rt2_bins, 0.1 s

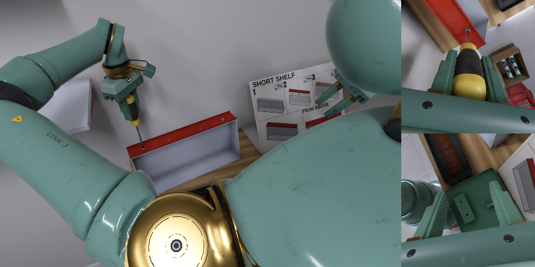R 394 -248 1141, 14 65 -75, 98 -20 1, 54. L 504 307 1185, 0 0 -100, -78 63 0, 29. Base. Camera -80 229 1568, 74 -15 -66, -25 -97 -7

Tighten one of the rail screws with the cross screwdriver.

0 128 128 128 128 128 128 130 128 128 131 128 128 119 255 128 128 128
